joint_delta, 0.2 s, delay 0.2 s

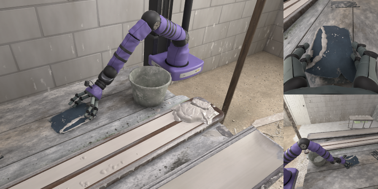R joints 71 55 -18 92 152 28 -56, 171 -738 30, 21 -82 -53, -97 -24 0, 113, tips 18 -64 147, 18 64 147, -18 67 146, -18 -69 146. Torso joints 456. Camera 1028 -958 752, -66 46 -59, 55 83 3

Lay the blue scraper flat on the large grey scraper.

R504498503503494497505513t500490500i500510500m500468507r500537508
